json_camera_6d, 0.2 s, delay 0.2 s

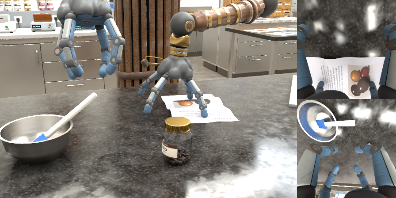R -134 -69 736, 10 99 2, 91 -8 -40, 80, tips 0 -50 179, 50 0 179, 0 49 179, -50 0 179. L 77 23 1121, -12 95 30, -78 -28 56, 195, tips 0 134 162, 134 0 164, 0 -135 163, -135 0 163. Camera 1291, -1 -95 -32
{"right": {"position": [-0.134, -0.069, 0.736], "rotation": [0.400, -0.059, 0.914, 0.911, -0.082, -0.404], "gripper": 0.080, "thumb": [0.000, -0.050, 0.179], "index": [0.050, 0.000, 0.179], "middle": [0.000, 0.049, 0.179], "ring": [-0.050, 0.000, 0.179]}, "left": {"position": [0.077, 0.023, 1.121], "rotation": [-0.615, 0.168, -0.771, -0.779, -0.278, 0.562], "gripper": 0.195, "thumb": [0.000, 0.134, 0.162], "index": [0.134, 0.000, 0.164], "middle": [0.000, -0.135, 0.163], "ring": [-0.135, 0.000, 0.163]}}

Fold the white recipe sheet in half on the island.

{"right": {"position": [-0.133, -0.069, 0.736], "rotation": [0.400, -0.059, 0.914, 0.911, -0.082, -0.404], "gripper": 0.080, "thumb": [0.000, -0.050, 0.179], "index": [0.050, 0.000, 0.178], "middle": [0.000, 0.050, 0.179], "ring": [-0.050, 0.000, 0.179]}, "left": {"position": [0.084, 0.020, 1.121], "rotation": [-0.614, 0.163, -0.772, -0.778, -0.287, 0.559], "gripper": 0.195, "thumb": [0.000, 0.116, 0.175], "index": [0.114, 0.000, 0.177], "middle": [0.000, -0.118, 0.173], "ring": [-0.118, 0.000, 0.174]}}
